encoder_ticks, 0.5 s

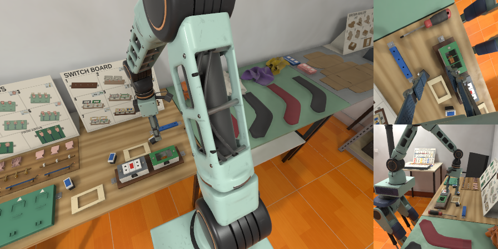R joints -1 27 9 109 -7 52 -67, 453 55 128, -13 -5 -99, -98 15 12, 57. Torso joints 334. Base. Camera -8 106 687, 60 -25 -76, -38 -93 0
2031,2360,2147,3285,1965,2639,1281,57,334,0,0,2048

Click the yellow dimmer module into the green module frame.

1928,2557,2049,2975,2002,2948,1651,56,334,0,0,2048
